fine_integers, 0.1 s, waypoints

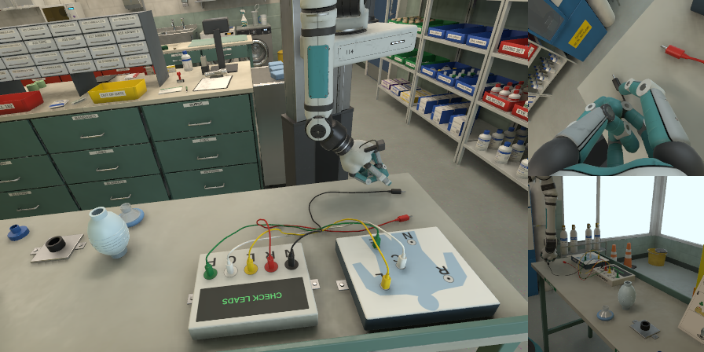R 409 -89 892, 39 62 -68, -36 -58 -73, 24, tips 0 32 91, 20 -6 147, -3 -11 125, 8 -14 107, -19 -6 146. Base. Camera 933 -630 1381, -79 27 -54, 38 92 -10
40853,-8948,89195,-22460,6427,-2791,2362,0,3192,9053,1964,-614,14654,-323,-1110,12473,805,-1376,10703,-1932,-640,14643,0,0,0

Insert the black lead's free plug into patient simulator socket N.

40815,-8759,88586,-22081,6409,-2957,2884,0,2779,9991,1911,-618,14597,-1067,-1479,11455,1233,-1698,9343,-1945,-566,14622,-16,-31,0
